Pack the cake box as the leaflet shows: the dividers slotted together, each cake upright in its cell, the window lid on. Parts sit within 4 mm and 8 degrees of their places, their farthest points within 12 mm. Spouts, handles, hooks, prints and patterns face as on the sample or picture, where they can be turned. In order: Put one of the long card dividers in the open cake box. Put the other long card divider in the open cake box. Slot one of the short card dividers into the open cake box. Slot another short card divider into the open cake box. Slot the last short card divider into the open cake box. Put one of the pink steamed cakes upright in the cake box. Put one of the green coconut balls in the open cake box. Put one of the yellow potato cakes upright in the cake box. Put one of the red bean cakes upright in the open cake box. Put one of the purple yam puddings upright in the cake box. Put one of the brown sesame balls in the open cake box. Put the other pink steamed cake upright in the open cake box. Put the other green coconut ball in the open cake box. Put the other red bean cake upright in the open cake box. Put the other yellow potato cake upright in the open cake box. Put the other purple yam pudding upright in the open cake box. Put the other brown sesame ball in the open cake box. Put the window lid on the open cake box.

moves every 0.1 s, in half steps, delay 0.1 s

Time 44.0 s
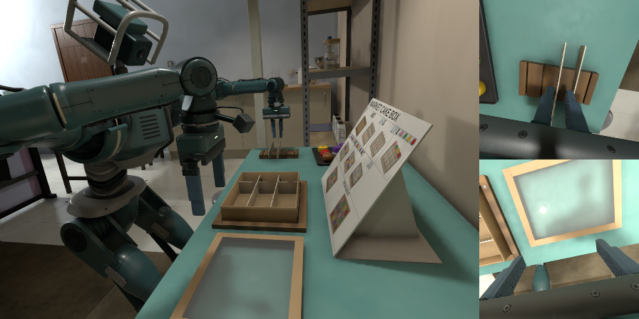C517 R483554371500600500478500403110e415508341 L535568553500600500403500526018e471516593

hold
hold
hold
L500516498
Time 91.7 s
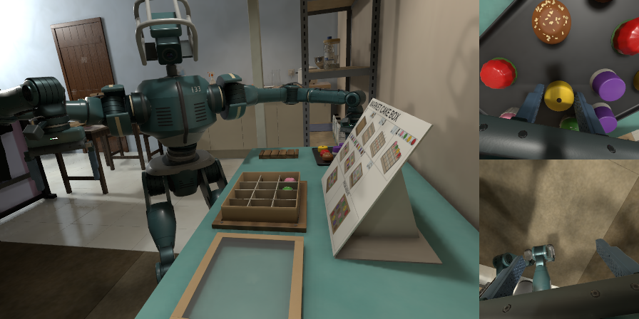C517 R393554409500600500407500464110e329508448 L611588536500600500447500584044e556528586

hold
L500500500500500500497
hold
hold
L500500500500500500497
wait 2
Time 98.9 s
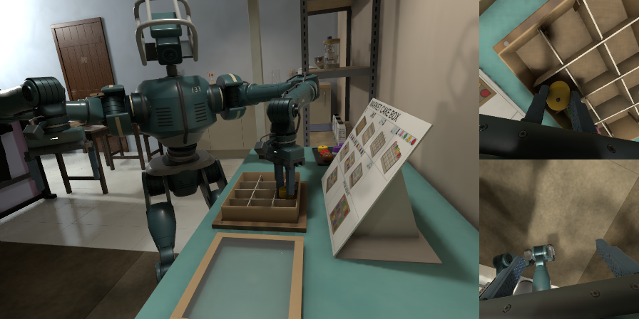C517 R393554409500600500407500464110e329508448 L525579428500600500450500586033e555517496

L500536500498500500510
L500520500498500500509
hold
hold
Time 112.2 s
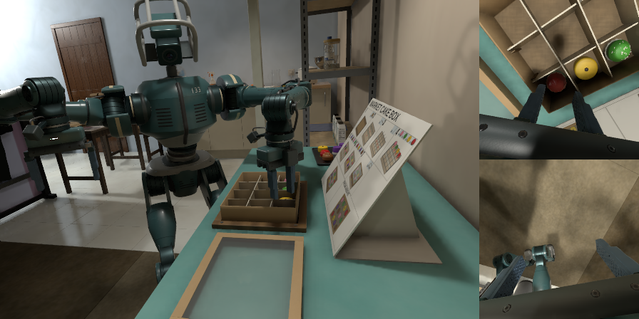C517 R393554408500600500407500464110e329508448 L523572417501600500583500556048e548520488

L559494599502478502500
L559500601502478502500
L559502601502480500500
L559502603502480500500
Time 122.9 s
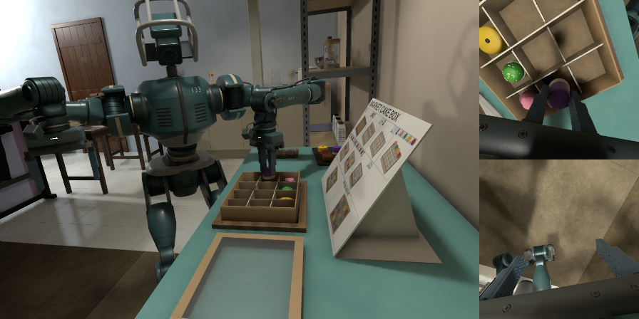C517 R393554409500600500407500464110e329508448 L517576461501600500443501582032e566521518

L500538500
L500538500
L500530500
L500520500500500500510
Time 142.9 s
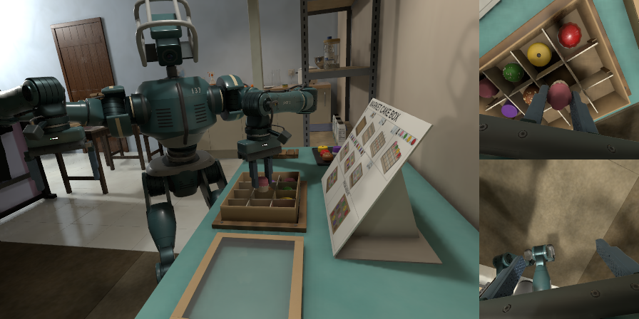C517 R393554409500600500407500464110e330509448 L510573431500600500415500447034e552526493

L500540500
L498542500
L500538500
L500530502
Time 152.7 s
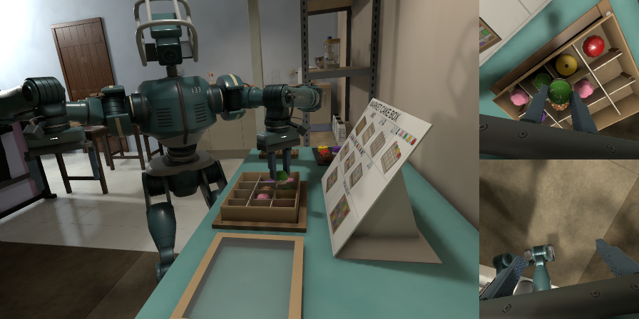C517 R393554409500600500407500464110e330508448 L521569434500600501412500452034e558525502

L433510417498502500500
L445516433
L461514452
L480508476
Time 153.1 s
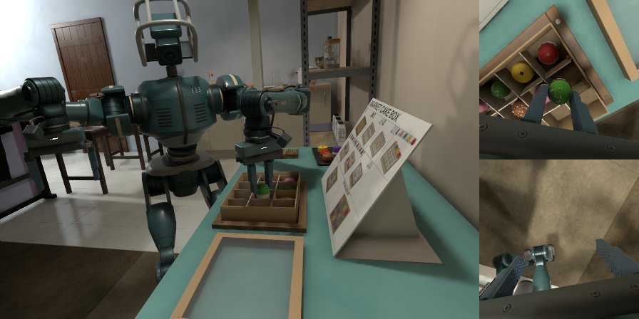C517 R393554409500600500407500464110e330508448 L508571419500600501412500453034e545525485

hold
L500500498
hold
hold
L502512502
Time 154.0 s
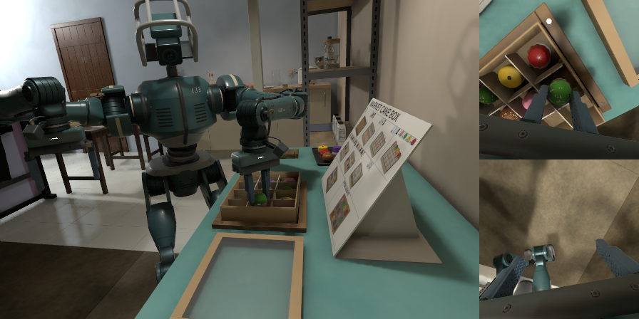C517 R393554409500600500407500464110e330508448 L507577417501600500412501452034e542528483

L500538500500500500506
L498520500
L500506500
hold
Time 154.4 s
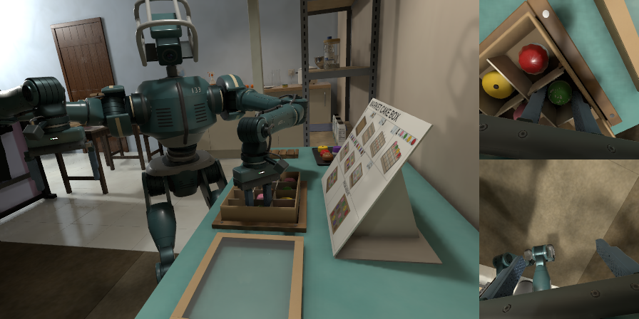C517 R393554409500600500407500464110e330508448 L507586417501600500412501452040e541532483

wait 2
L500482500
L500464500
L500444500e502470498
L504436504500498500514e508462504
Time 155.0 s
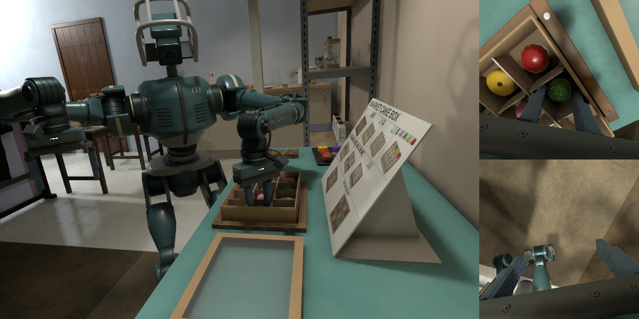C517 R393554409500600500407500464110e330508448 L507582417501600500412501452040e542530483

L524442536
L545460573
L559480595
L561494599
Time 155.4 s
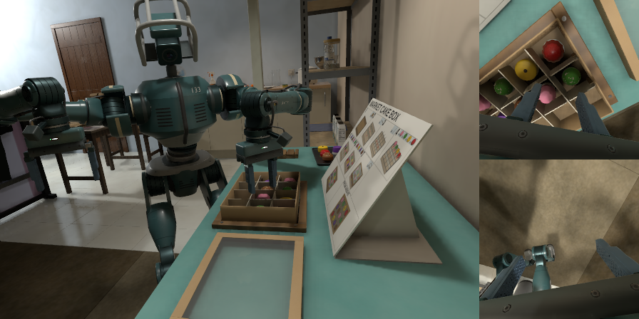C517 R393554409500600500407500464110e329508448 L512571424501600500413501451054e549525489

L561502601502498502500
L561502601
L563502601
L561502599e539490608
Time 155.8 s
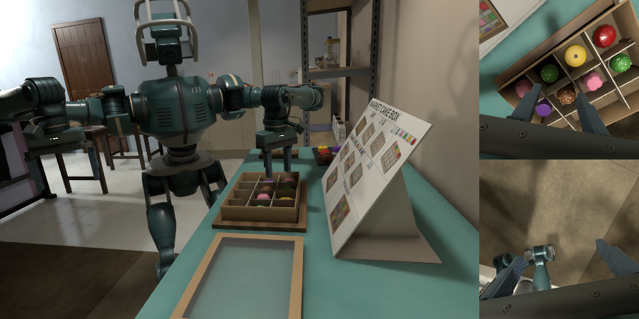C517 R393554409500600500407500464110e329508448 L525570445501600500413500451054e562526510

L561502599502498500500
L561500599
L561500601
L563502601
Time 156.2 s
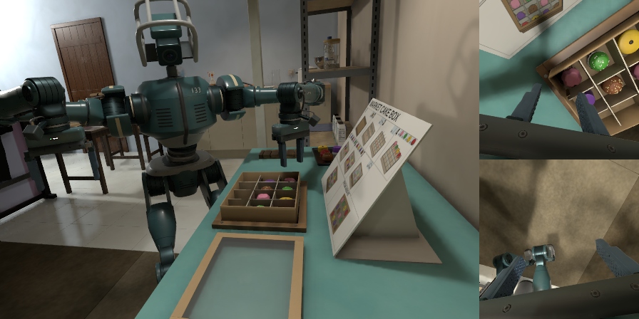C517 R393554409500600500407500464110e329509448 L538570466500600500414500450054e569524534

L561502599500498500500
L561500597
L563500599
L563500599502498500500
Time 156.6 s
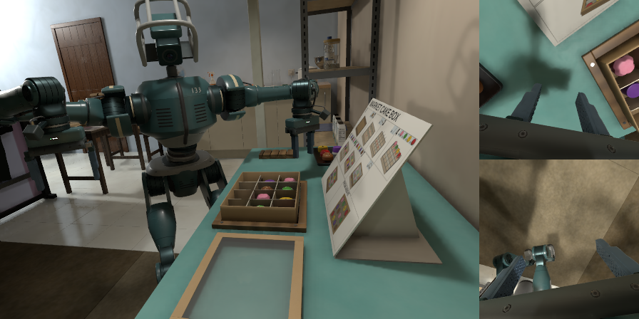C517 R393554409500600500407500464110e330509448 L551570488500600499414500449054e567522561

L561500597
L563500599
L561502599
L563504601502498498500e443492577
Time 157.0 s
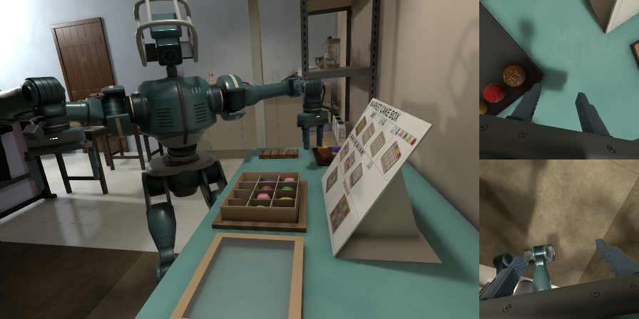C517 R393554409500600500407500464110e330509448 L564571509500600500414500448054e558519583

L563510599e445498565
L557518593
L547520577
L535516558
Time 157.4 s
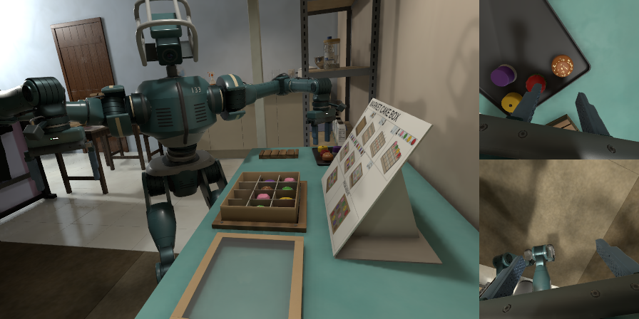C517 R393554409500600500407500464110e329508448 L577573529500600500415500448054e546517598

L520510530
hold
L502500500500498500500
hold
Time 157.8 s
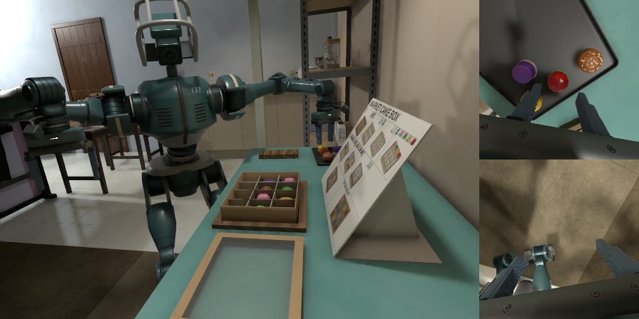C517 R393554409500600500407500464110e329508448 L581575537500600500415500448054e542516601

hold
L500512498
L500528500500500500497
L500540502
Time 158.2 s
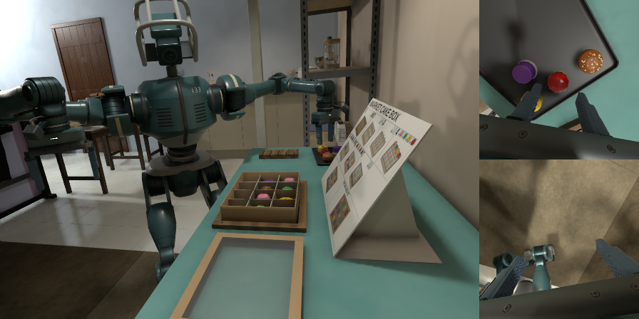C517 R393554409500600500407500464110e330508448 L582576537500600500415500447054e542516601

L500544500500500500497
L500540500e504510498
L502530500e502508500
L500518500
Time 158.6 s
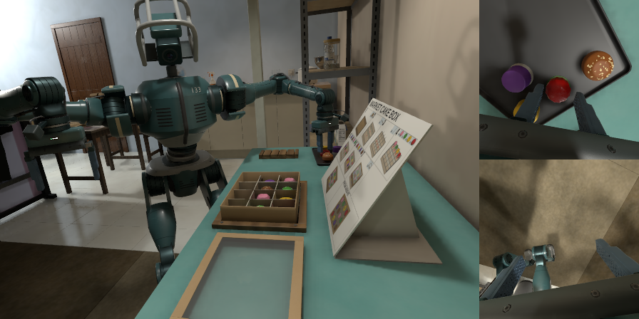C517 R393554409500600500407500464110e330508448 L582585537500600501415500447048e543517600

hold
L500500500
L500500500500500500497
L500500500
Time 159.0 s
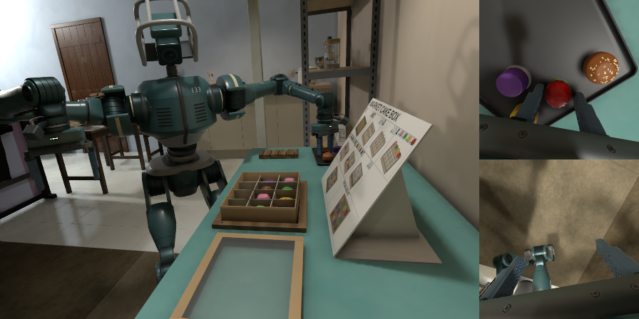C517 R393554409500600500407500464110e329508448 L582587537500600500415500447048e544517600

L500500500500500500497
hold
L500500500500500500497
hold
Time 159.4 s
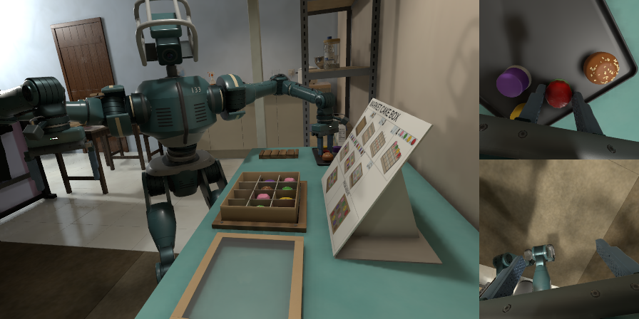C517 R393554409500600500407500464110e329508448 L582587537500600500415500447042e544517600

hold
L500500500500500500497
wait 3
L500500500500500500497
L500500500500500500496
L500500500500500500508
hold
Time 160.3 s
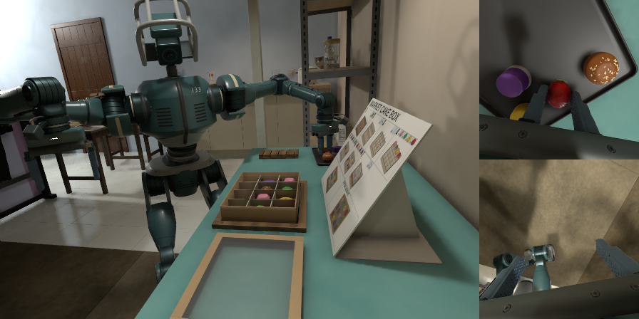C517 R393554409500600500407500464110e329508448 L582587537500600500415500447035e544517600

L500500500500500500508
hold
L500498500
hold
L500498500
L500498500
hold
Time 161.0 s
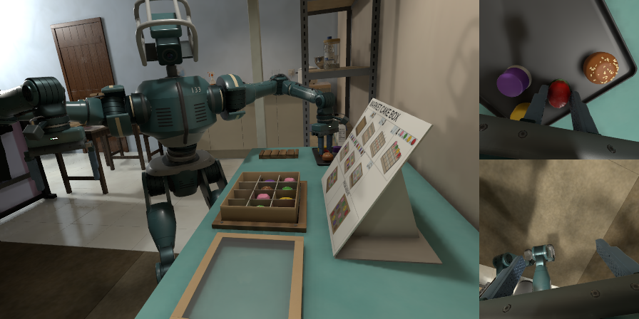C517 R393554409500600500407500464110e329508448 L582587537500600500415500447034e544517600

hold
hold
L500474500
L500448498
L492430492
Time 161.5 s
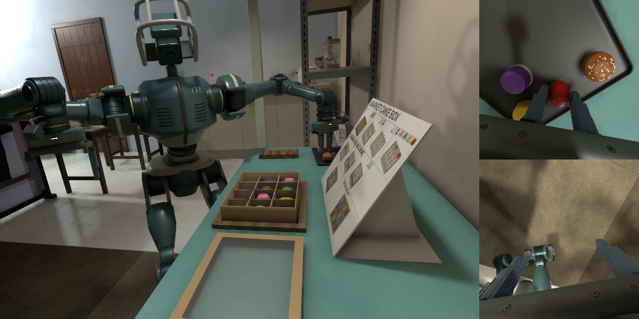C517 R393554409500600500407500464110e329508448 L582583537500600500415500447034e543517600

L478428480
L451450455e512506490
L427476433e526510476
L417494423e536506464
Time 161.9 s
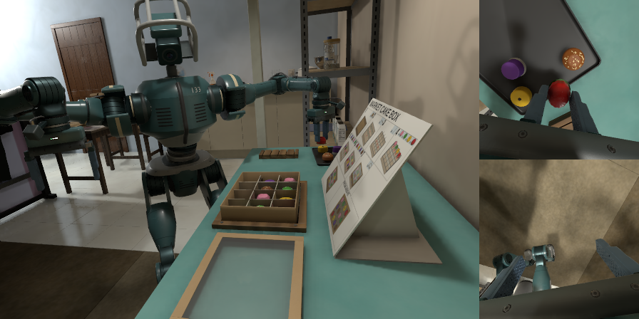C517 R393554409500600500407500464110e330508448 L574571531500600500415501447034e544517600

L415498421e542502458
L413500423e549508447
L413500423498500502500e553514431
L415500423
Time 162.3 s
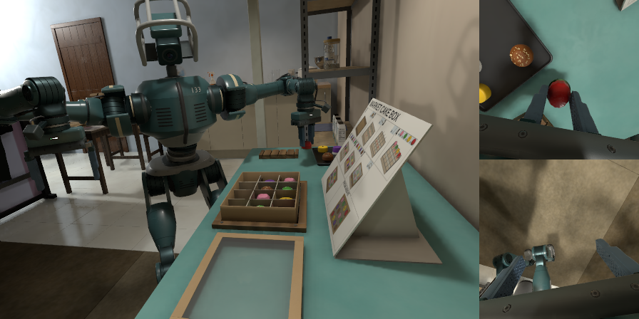C517 R393554409500600500407500464110e330508448 L556570514501600501415501447035e553518591

L415498421
L415498423500500502508
L415498423500500502508
L413500423
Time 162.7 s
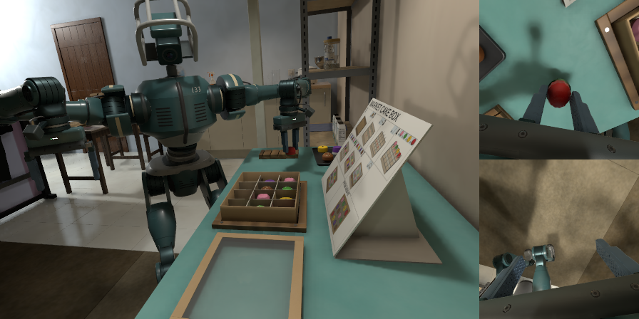C517 R393554409500600500407500464110e329508448 L538570498501600501415501447036e564521570

L415498423
L415498423
L415500423
L415504423500500502508e484508366
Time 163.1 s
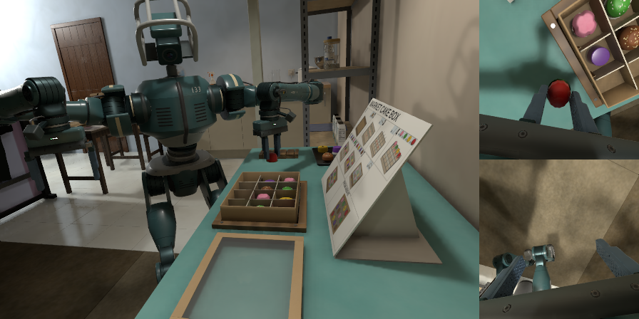C517 R393554409500600500407500464110e329508448 L520570481501600501415501447035e570524540

L417508425e471504374
L431512437
L451514453
L474510476
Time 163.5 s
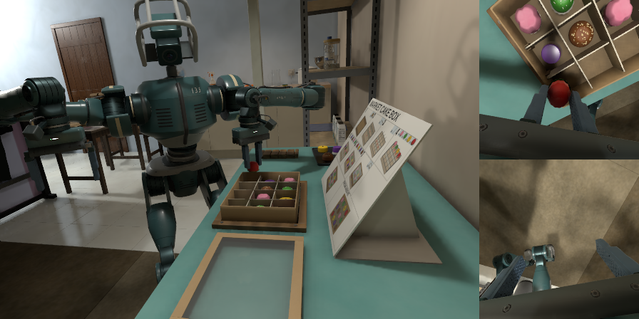C517 R393554409500600500407500464110e330508448 L504572467500600501415501447034e564526514

hold
L500500500
hold
L500502500
L502512500
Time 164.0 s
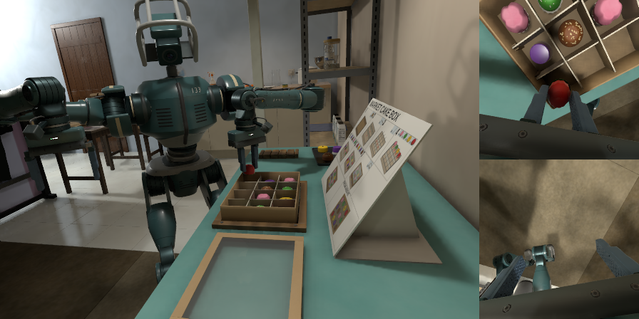C517 R393554409500600500407500464110e330508448 L502572465500600500415500447034e562527509

L504526498
L502542498
L500552500
L500546500498502502500
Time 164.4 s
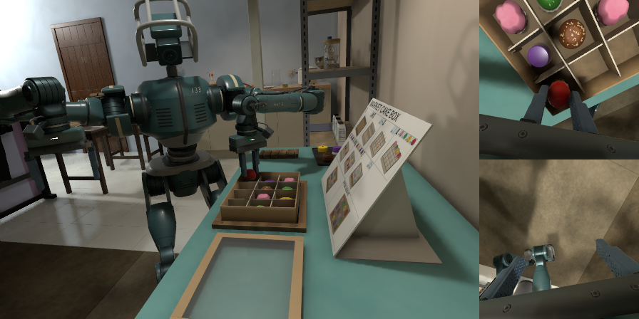C517 R393554409500600500407500464110e330508448 L503578464500600501415500447034e562529510

L500536500498502502510
L500520500500500500505
hold
hold
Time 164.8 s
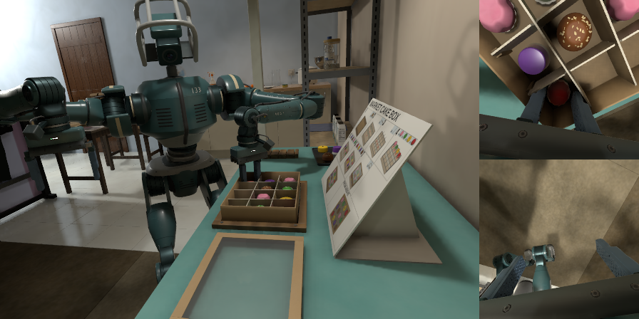C517 R393554409500600500407500464110e330508448 L503585464499600500415499448039e562533511

L500498500
L500490500
L500482500
L500486500
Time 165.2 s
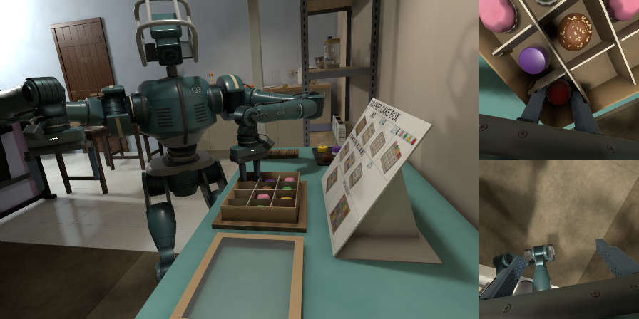C517 R393554409500600500407500464110e330508448 L503584464500600500415500448039e562533511

hold
hold
L500488500
L500474500
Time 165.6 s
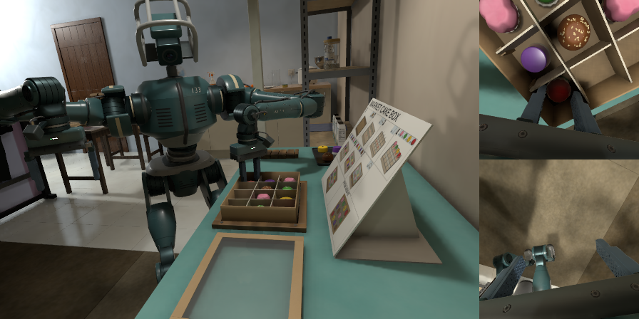C517 R393554409500600500407500464110e330508448 L503583464499600500415500448039e562532511

L500456498
L506446504500500500515
L534450526
L561460553
